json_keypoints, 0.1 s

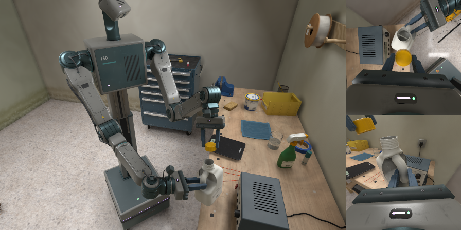R 813 68 1081, 32 93 -15, 94 -31 12, 23. L 736 160 1188, 39 -19 -90, -75 -63 -19, 46. Camera 1218 -299 1768, -72 41 -55, 50 87 0
{"right": {"points": [774.6, -44.3, 1098.5, 793.1, 74.4, 1078.1, 833.4, 61.3, 1083.1]}, "left": {"points": [689.8, 183.3, 1296.0, 711.5, 139.1, 1181.7, 761.1, 181.0, 1193.9]}}

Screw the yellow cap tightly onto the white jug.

{"right": {"points": [774.7, -43.7, 1098.4, 796.2, 74.0, 1078.6, 830.4, 63.0, 1082.9]}, "left": {"points": [690.1, 183.9, 1295.9, 714.7, 141.3, 1182.4, 759.2, 179.5, 1193.4]}}
